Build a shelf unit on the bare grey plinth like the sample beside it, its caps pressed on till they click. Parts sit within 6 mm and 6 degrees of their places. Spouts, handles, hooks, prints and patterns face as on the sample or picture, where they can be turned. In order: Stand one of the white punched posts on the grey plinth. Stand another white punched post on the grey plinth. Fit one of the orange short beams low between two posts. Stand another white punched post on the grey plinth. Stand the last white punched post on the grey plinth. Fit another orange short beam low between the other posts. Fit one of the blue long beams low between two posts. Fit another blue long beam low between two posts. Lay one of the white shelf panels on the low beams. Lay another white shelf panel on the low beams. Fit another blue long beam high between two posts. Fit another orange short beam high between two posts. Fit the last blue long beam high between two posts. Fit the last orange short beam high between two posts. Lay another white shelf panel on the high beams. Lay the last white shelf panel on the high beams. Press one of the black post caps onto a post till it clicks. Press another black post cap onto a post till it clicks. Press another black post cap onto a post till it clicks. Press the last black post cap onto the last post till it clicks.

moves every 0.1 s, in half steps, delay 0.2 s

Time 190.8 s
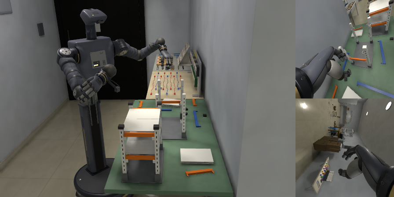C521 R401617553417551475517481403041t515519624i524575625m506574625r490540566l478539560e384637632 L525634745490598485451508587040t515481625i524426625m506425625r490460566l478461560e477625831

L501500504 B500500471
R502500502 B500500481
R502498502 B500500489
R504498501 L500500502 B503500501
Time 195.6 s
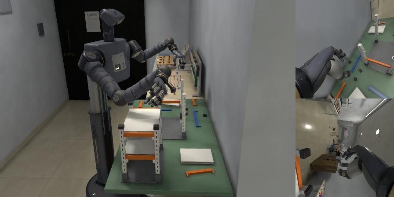C521 R495617533430551450547481414041t515519624i524575625m506574625r490540566l478539560e454636603 L551634755495598482426509566040t515481625i524426625m506425625r490460566l478461560e478626821

B502500502
B502500503
B503500504
B503500504
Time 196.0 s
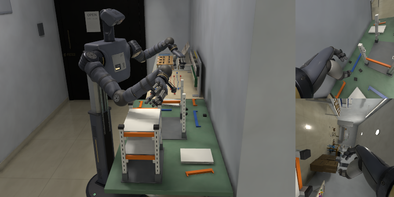C521 R497617533430551450548481414041t515519624i524575625m506574625r490540566l478539560e455636602 L551634756495598482425509566040t515481625i524426625m506425625r490460566l478461560e478626821

B503500504
B503500504
B504500505
B504500505
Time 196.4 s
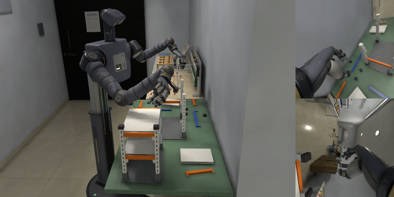C521 R500617533431551449549481415041t515519624i524575625m506574625r490540566l478539560e458636602 L552634757496598482424509565040t515481625i524426625m506425625r490460566l478461560e478626820

R500500500 B505500505
B505500505
B505500506
B504500507
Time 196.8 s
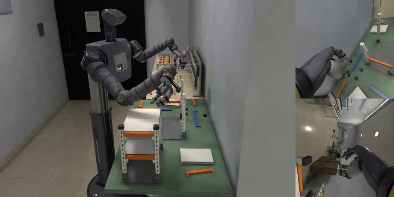C521 R504617534431551448550481416041t515519624i524575625m506574625r490540566l478539560e461636601 L553634757496598482424509564040t515481625i524426625m506425625r490460566l478461560e478626820

B505500507
B505500506
B505500507
B505500507
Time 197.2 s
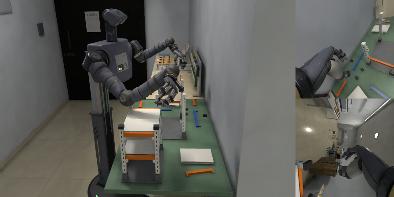C521 R508616534432551447551480416041t515519624i524575625m506574625r490540566l478539560e465636601 L553634759496598482422509562040t515481625i524426625m506425625r490460566l478461560e477626820

B494501492
R509500505 B486503482
B488503485
hold
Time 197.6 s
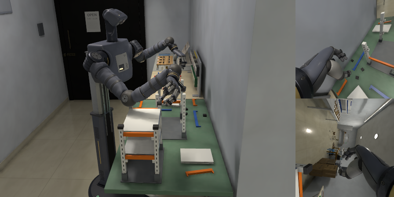C521 R508617533432550447551481416041t515519624i524575625m506574625r490540566l478539560e461636601 L554635757496598482423508563040t515481625i524426625m506425625r490460566l478461560e478626820

hold
hold
R512506496
hold
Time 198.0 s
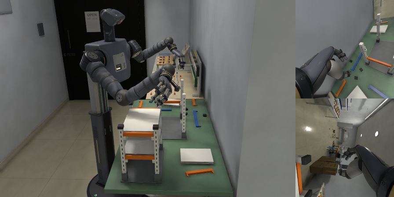C521 R502616534432551448550480416041t515519624i524575625m506574625r490540566l478539560e460636602 L551634758496598482424509564040t515481625i524426625m506425625r490460566l478461560e477626821

hold
hold
hold
hold
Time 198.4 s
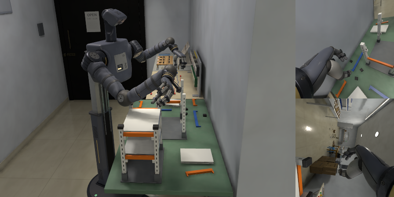C521 R503616534431551448550481415041t515519624i524575625m506574625r490540566l478539560e460636602 L552634757496598482424509564040t515481625i524426625m506425625r490460566l478461560e478626820

B500500500
hold
hold
hold
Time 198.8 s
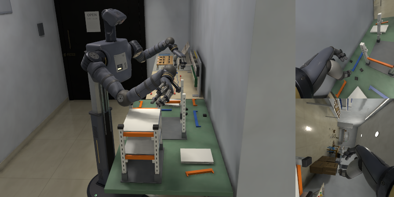C521 R503617533431551448550481415041t515519624i524575625m506574625r490540566l478539560e460636602 L553635757496598482424508564040t515481625i524426625m506425625r490460566l478461560e478626820

hold
R494498499 L502510502498498500500
R482494501498498498500 L507522503498496500500
R464492500493496493500 L511540504496492501500
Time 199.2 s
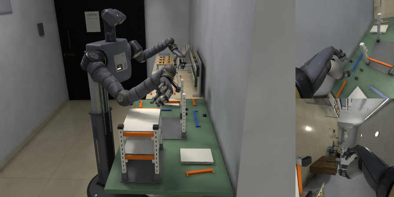C521 R502616533431551448550481415041t515519624i524575625m506574625r490540566l478539560e460637602 L552635757496598481423509564040t515481625i524426625m506425625r490460566l478461560e477626820

R446492503488492490500 L515556508494488499500
R432502505484488488500 L520574511494486501500
R425512510482484487500 L526586512496484503500
R419526515483482484500 L530592511497484505500e489514494
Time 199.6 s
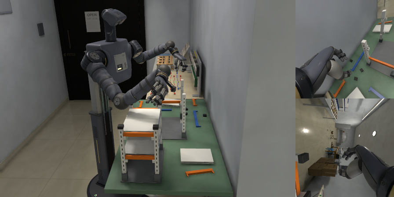C521 R494615534437551442552472419041t515519624i524575625m506574625r490540566l478539560e449646600 L555645758497597478419511558040t515481625i524426625m506425625r490460566l478461560e473630819

R418538517487480484500 L532594511497484507500e499510494
R422538517492480485500 L534594511502482510500e515506495
R431532511494482487500 L536592508506480513500
R448524506496484490500 L539590506513482518500
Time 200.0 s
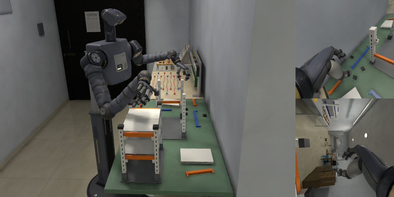C521 R477621536452550428559457432041t515519624i524575625m506574625r490540566l478539560e424660603 L562665761495597475413507548040t515481625i524426625m506425625r490460566l478461560e473632818

R466518503499488492500 L541586502518484521500
R482510501501492494500 L540582500520486523500
R492504501501494496500 L536580500524490523500
L532578499526494522500
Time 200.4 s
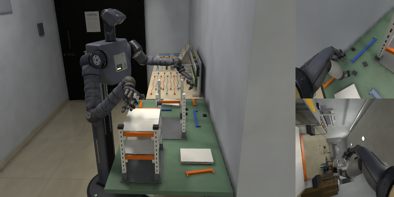C521 R467626538465551422563451440041t515519624i524575625m506574625r490540566l478539560e410664606 L571687762481597485407487535040t515481625i524426625m506425625r490460566l478461560e488630816

R498500500500498500500 L530578499526494520500
L526574498525496518500
L521568493525500518500
L514556488518502511500
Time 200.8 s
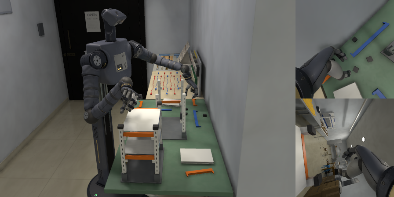C521 R467626538467552421564451441041t515519624i524575625m506574625r490540566l478539560e409664606 L576701763467594500409468527040t515481625i524426625m506425625r490460566l478461560e505630809

L510544486509502505500
L503530491
L499518496
L500508500
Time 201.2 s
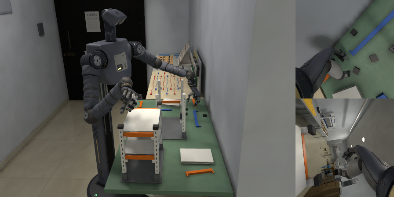C521 R467626538467552421564451441041t515519624i524575625m506574625r490540566l478539560e409664606 L579713761460591511412458524040t515481625i524426625m506425625r490460566l478461560e510638800

R500500500
hold
L500500498
hold
hold
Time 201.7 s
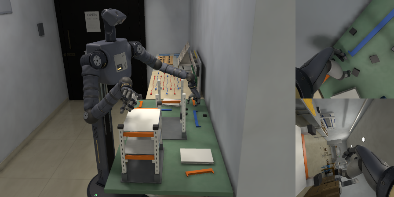C521 R467626538467552421564451441041t515519624i524575625m506574625r490540566l478539560e409664606 L579715761460591511412459524040t515481625i524426625m506425625r490460566l478461560e510639800

hold
hold
L500498498
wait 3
L501510504
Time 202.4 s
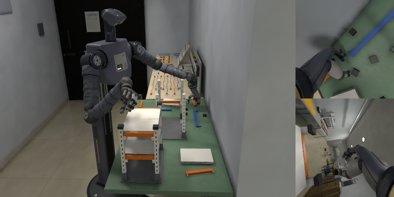C521 R467626538467552421564451441041t515519624i524575625m506574625r490540566l478539560e409664606 L579714760460591511412459524040t515481625i524426625m506425625r490460566l478461560e510639799

L501520506
L498530502
L500534500
L500528500
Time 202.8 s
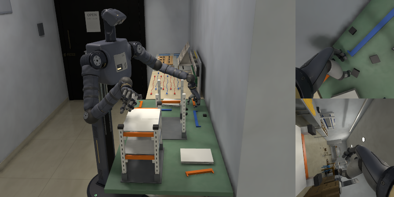C521 R467626538467552421564451441041t515519624i524575625m506574625r490540566l478539560e409664606 L579718761460591511412459524040t515481625i524426625m506425625r490460566l478461560e510640798

L498518500
hold
L500502500
hold
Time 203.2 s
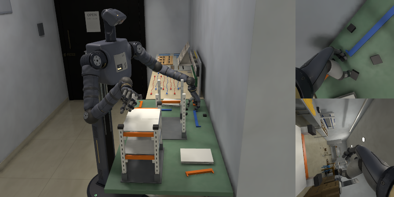C521 R467626538467552421564451441041t515519624i524575625m506574625r490540566l478539560e409664606 L579722761460591511412459524040t515481625i524426625m506425625r490460566l478461560e509642796

hold
L499500494
L498500488
L498498476
L499498466
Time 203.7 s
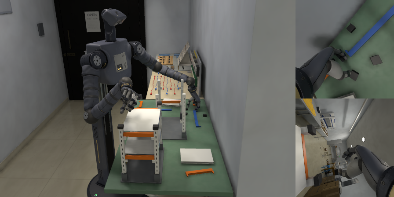C521 R467626538467552421564451441041t515519624i524575625m506574625r490540566l478539560e409664606 L579723760460591511412459524040t515481625i524426625m506425625r490460566l478461560e509643796

L498500460
L495500456
L497500454
L497500454i500499501
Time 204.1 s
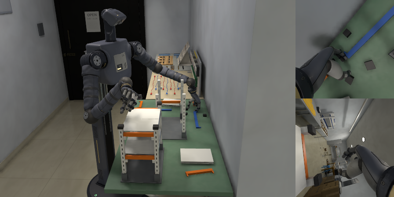C521 R467626538467552421564451441041t515519624i524575625m506574625r490540566l478539560e409664606 L578722752460591511412459524040t515481625i523426625m506425625r490460566l478461560e510645793

L495500454
L495500456
L497500456
L497500454
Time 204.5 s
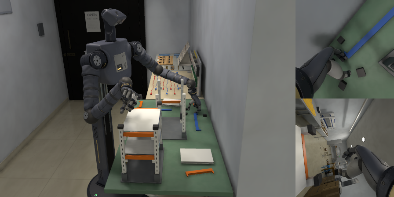C521 R467626538467552421564451441041t515519624i524575625m506574625r490540566l478539560e409664606 L577722741460591511412459524040t515481625i523426626m506425625r490460566l478461560e512648788

L497500454i501500499
L497500456
L497500456
L497498456
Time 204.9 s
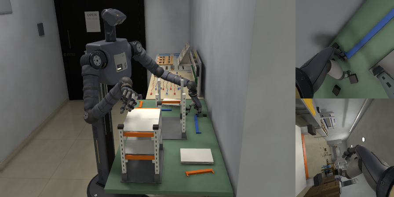C521 R467626538467552421564451441041t515519624i524575625m506574625r490540566l478539560e409664606 L577722732460591511412459524040t515481625i524426625m506425625r490460566l478461560e513651782

L497496466
L498488476
L498476490i500500501
L498466502
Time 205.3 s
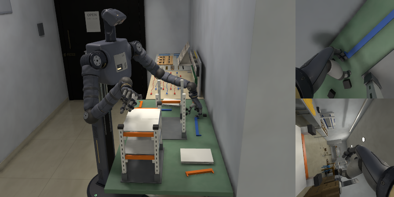C521 R467626538467552421564451441041t515519624i524575625m506574625r490540566l478539560e409664606 L576721725460591511412459524040t515481625i524426625m506425625r490460566l478461560e514653778

L501468506
L501476504
L500488502
hold
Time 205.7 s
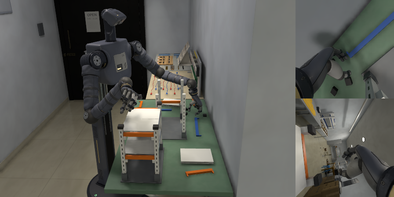C521 R467626538467552421564451441041t515519624i524575625m506574625r490540566l478539560e409664606 L576715725460591511412459524040t515481625i524426626m506425625r490460566l478461560e515651780

hold
L500494502498496500500
L501488504496492501500
L501480506496492503500
L501472508494490503500
